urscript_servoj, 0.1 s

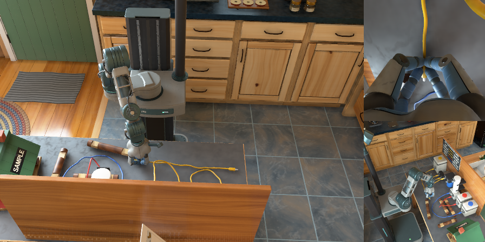R joints 67 -89 32 115 -4 39 70, 423 -13 26, -11 1 -99, 69 -72 -8, 8, tips 0 -12 158, 11 0 158, 0 15 154, -17 0 155. Torso joints 591. Base. Camera 1458 169 1401, -68 0 -73, -1 100 1
servoj([1.1780, -1.5610, 0.5580, 2.0074, -0.0657, 0.6730, 1.2195])
rq_move(243)
set_thumb([0.000, -0.012, 0.158])
set_index([0.011, 0.000, 0.158])
set_middle([0.000, 0.015, 0.154])
set_ring([-0.017, 0.000, 0.155])
set_torso([0.591])
set_base([0.000, 0.000, 0.0000])

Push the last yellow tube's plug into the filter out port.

servoj([1.1724, -1.5520, 0.5155, 2.0035, -0.0679, 0.7187, 1.2202])
rq_move(255)
set_thumb([0.000, 0.014, 0.142])
set_index([-0.025, 0.000, 0.131])
set_middle([0.000, -0.010, 0.137])
set_ring([0.011, 0.000, 0.136])
set_base([0.000, 0.000, -0.0001])
